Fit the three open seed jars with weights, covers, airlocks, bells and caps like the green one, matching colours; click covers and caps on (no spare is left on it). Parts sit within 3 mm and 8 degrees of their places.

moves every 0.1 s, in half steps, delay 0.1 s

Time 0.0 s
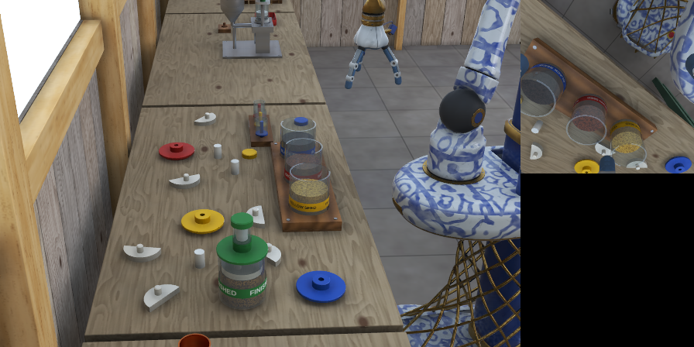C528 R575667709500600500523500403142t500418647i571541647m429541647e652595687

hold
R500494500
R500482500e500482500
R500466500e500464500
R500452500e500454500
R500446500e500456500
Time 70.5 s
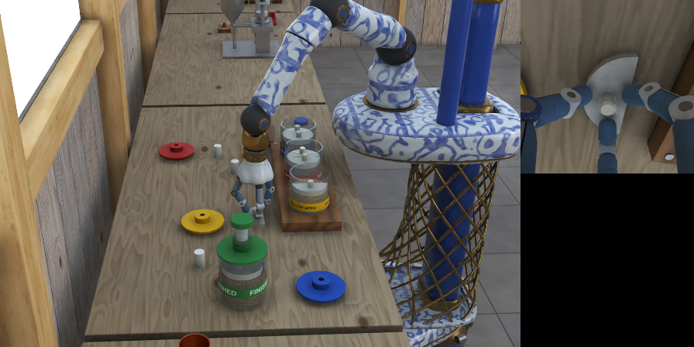C528 R498732642500600500596500472031t500476646i520512646m480512646e542611676

Ri497498500
Rt500504500i496498500m504498500
Rt500504500i496498500m504497500
Rt500504500
Rt500504500i496498500m504497500
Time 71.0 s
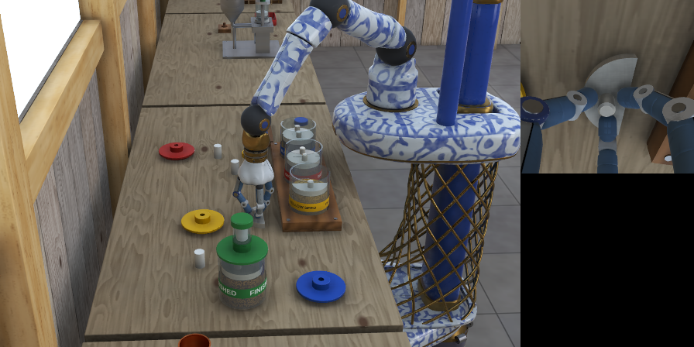C528 R498732642500600500596500472020t500482646i516509646m485509646e542611676

Rt500504500i496498500m504498500
Rt500504500i496498500m504498500
R500498500t500500501i496498500m501500500
R500492500t500504498i495496497m506496497
R500484500t500513493i484490490m517490489
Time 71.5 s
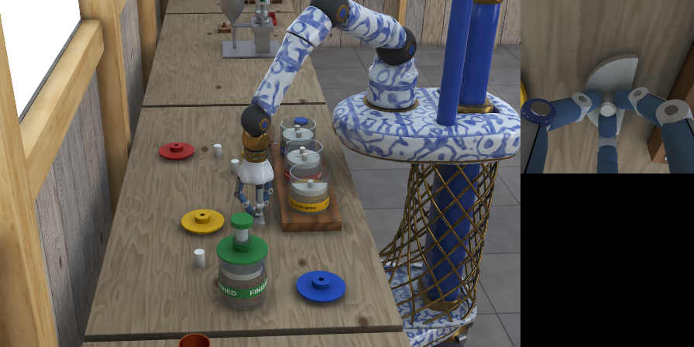C528 R498732642500600500596500472013t500485647i512507647m488507647e542611676

R500468500t500518489i479487484m523487484
R502450501500502500500t500514492i484491489m518490488
R504422505500506500500t500514492i483490488m518489488e529452514
R507398512503512499500t500517490i479488485m522487484
R516380520504526501500t500520488i476486482m525485481
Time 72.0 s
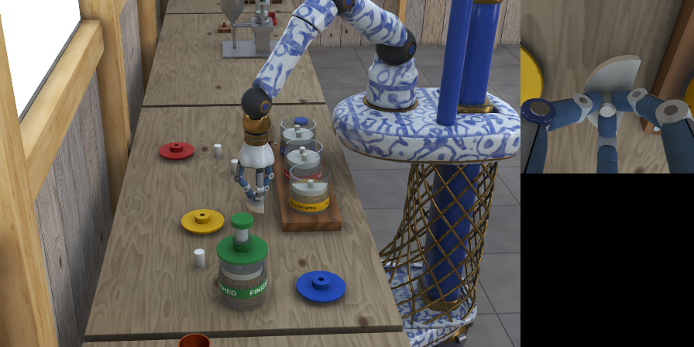C528 R498718643499600500595501469010t500487646i511507645m489506646e546604679

R525374531506544502500t500521488i475485481m526485480
R540388541509566501500
R552412544511582502500
R561444538513590506500e572460507
R567474530513592509500e568476495
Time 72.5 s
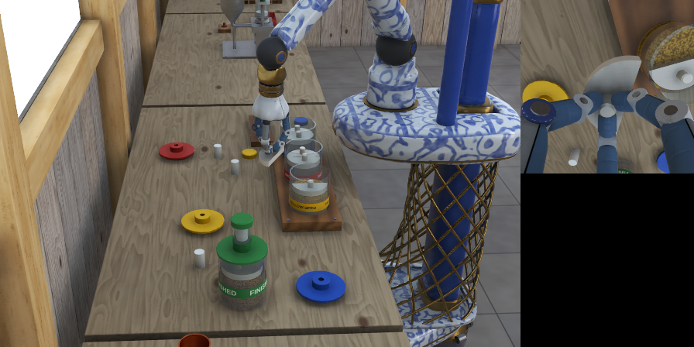C528 R508690652499600506565506424009t500487646i511507645m489506646e563585687

R571498516512594510500e560488485
R573514505511594512500
R570524496511582512500
R562530490509570511500
R545530489506550509500
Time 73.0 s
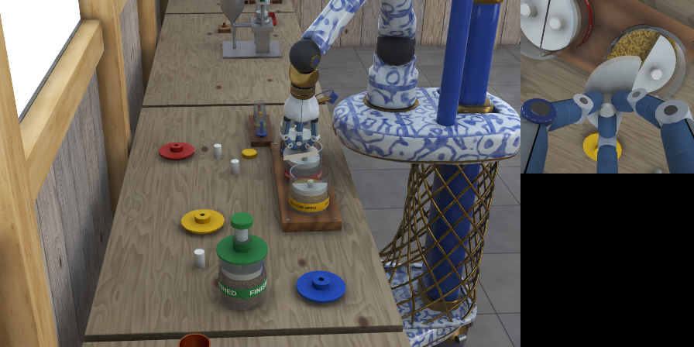C528 R528693654498598519483518403009t500487645i511507645m489506646e580582682

R530526491504534505500
R515514496502518504500
R506504499
hold
hold
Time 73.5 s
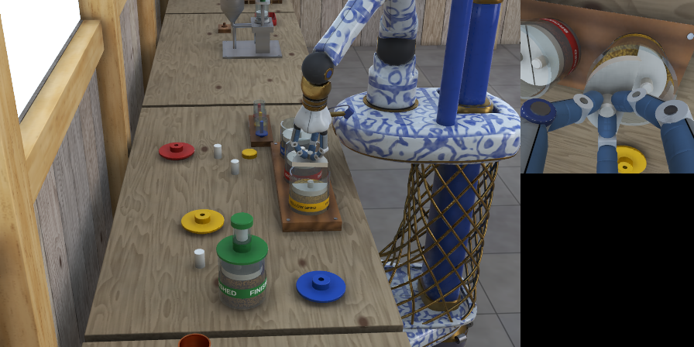C528 R533697653498598521467519408009t500487645i511507645m489506646e583584678

R498502499501490498500
R499508497500484500500
R500518500500490500500
R500526500500496500500
R500530500
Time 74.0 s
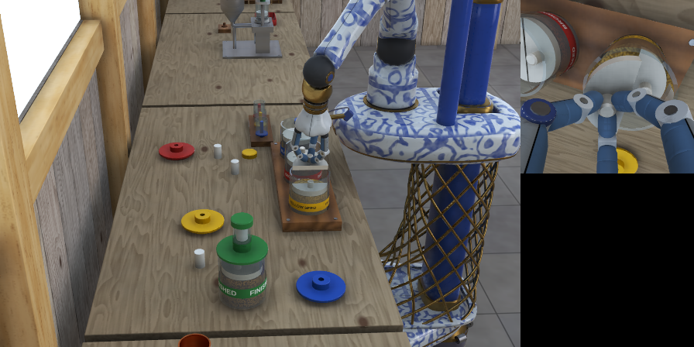C528 R532700653497598521474520406009t500487645i511507645m489506646e582585678

R499530502
R501528503e499514483
R502526501
R500520500
R499518502
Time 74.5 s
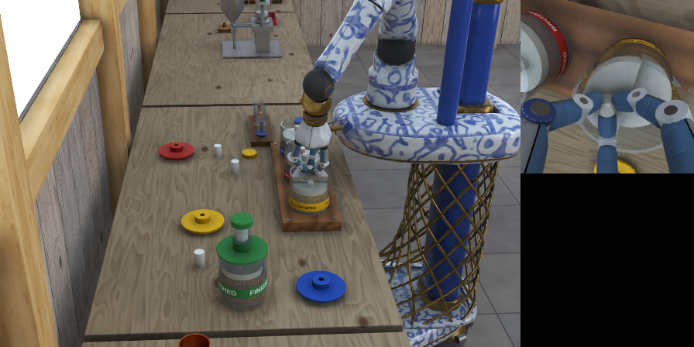C528 R532708653497598521474520405009t500487645i511507645m489506646e581589673

R500514500
R500512500
R500510500
R500506500
R500502500
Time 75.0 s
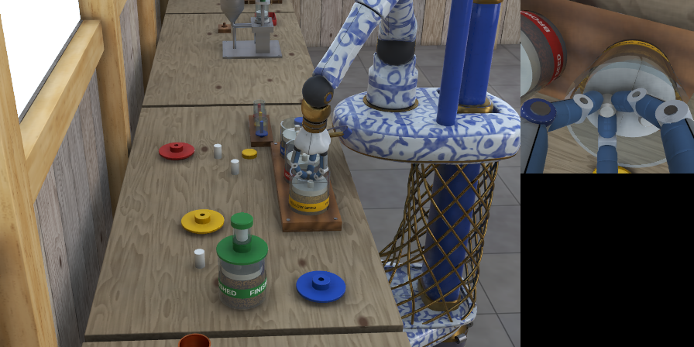C528 R532712653497598521474520405009t500487645i511507645m489506646e580591671

hold
hold
R499500502502500501500t500516491i481488487m521488486
R499500502504500501500t500506497i493496496m507495496
R499500502509500501500t500499500i501500500m499500500
R499500502512500501500t500499500i501501500m499501500
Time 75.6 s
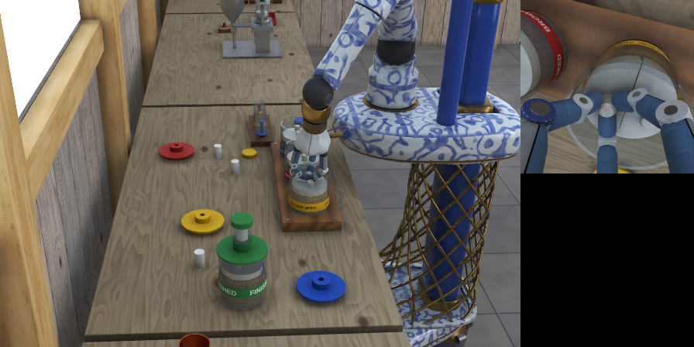C528 R532712653497597523474522406010t500486646i511507646m489506646e580592670

R501500503513500502500t500499500i501501500m499501500
R501500503513500502500
Rt500500499
Rm500500499
hold
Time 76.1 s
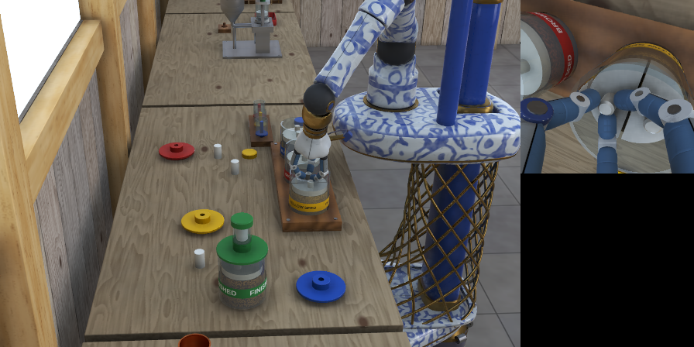C528 R532712654496595532474530408015t500484646i513508646m487508646e582595667

hold
Ri500499499
hold
R501500498
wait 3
Rt500498500i501501500m499501500
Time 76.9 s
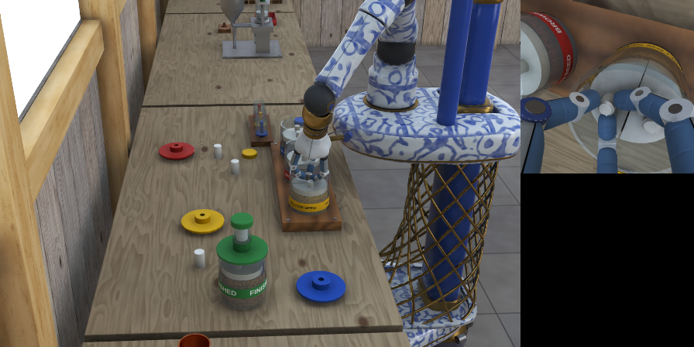C528 R532712654496595532474530408016t500483645i513508645m486508646e582595667

R500498500
hold
R501496498i502501501m498501501
R501492498t500499501i502501501
R500488500i502501501m498501501
R500480500t500499501
R500474500
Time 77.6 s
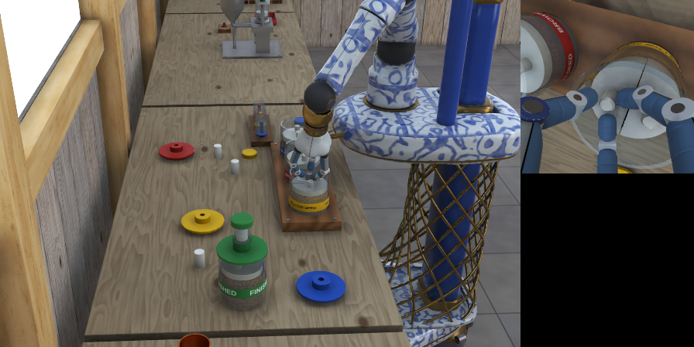C528 R532710653496595532474530408020t500481646i515509646m484509646e582595667

R499472502
R499472502i501500500m499500500
R500482500
hold
hold
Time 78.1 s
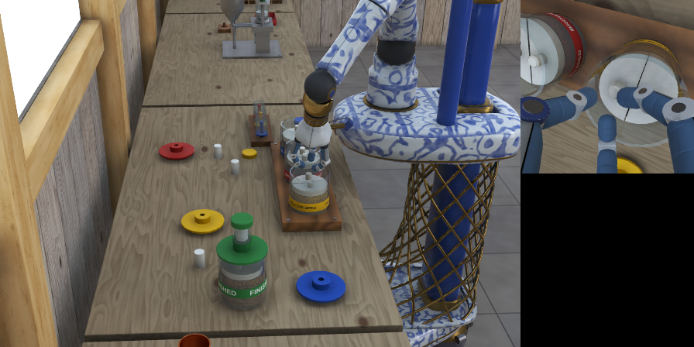C528 R532704653496595532474530408022t500481647i516509646m483509647e583591670

hold
R499488502t500494500i505503500m495503500
R494478498t500488500i510506500m490506500
R473474494497500498500t500484500i514508500m486508500
R447476486494500498500e474504502
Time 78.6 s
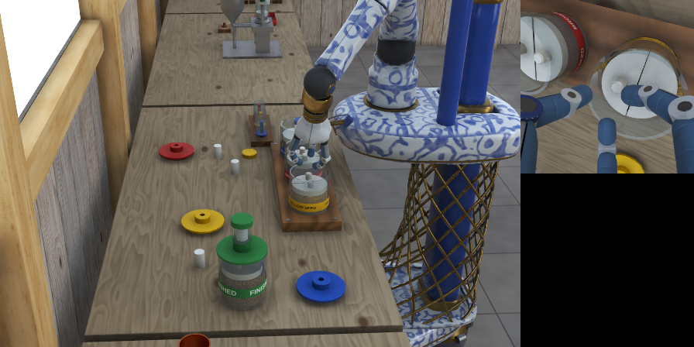C528 R530700653496595531474529408041t500471647i524514646m476514647e582590672

R416488478489500498500e454518494
R393502473484502499500e433532489
R378518470482502498500e417546488
R372528468482500498500
R371538467481500500500
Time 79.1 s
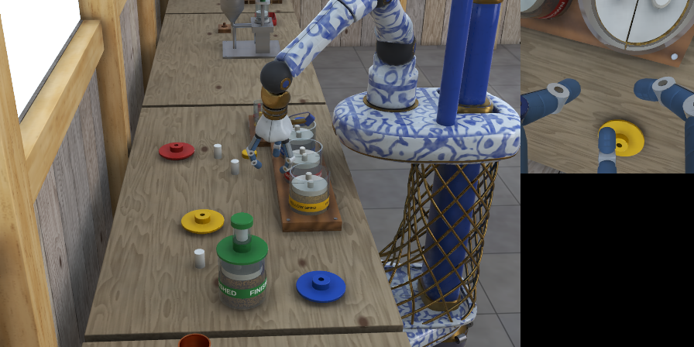C528 R502702645499598519474518405055t500464647i531518646m469518647e563600669

R372544468479500498500
R377552469479500498500
R385560472481502500500
R404566475484502502500
R427566480487500501500
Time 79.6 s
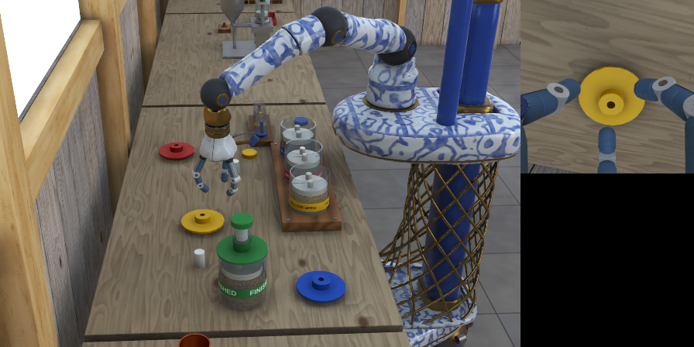C528 R473714638501600506473506404056t500464647i531518646m469518647e541621671

R456556487490500501500
R477544495
R493524496
hold
hold
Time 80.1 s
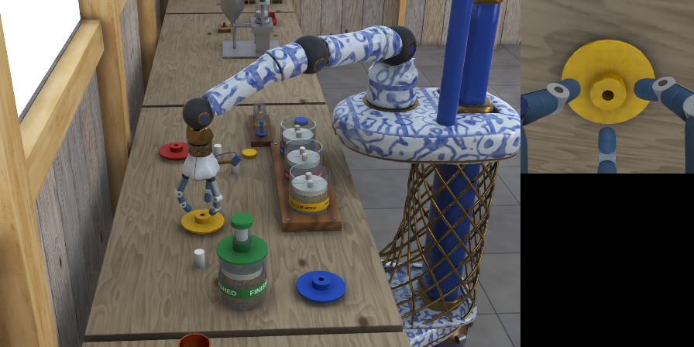C528 R464725636501600501473501404056t500464647i531518646m469518647e531640675

R500500500
R500502500
R497512501
R496524499499500502500
R496532499
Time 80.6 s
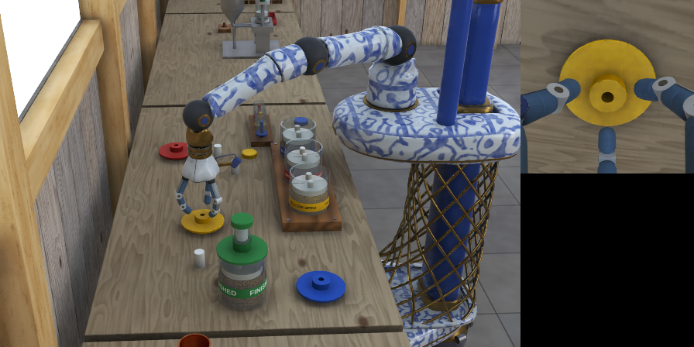C528 R464728636500600500473500404056t500464647i531518646m469518647e531642675

R498532499
R500522500
hold
hold
R500500500t500503500i498499500m502499500
R500502500t500508500i493496500m507496500
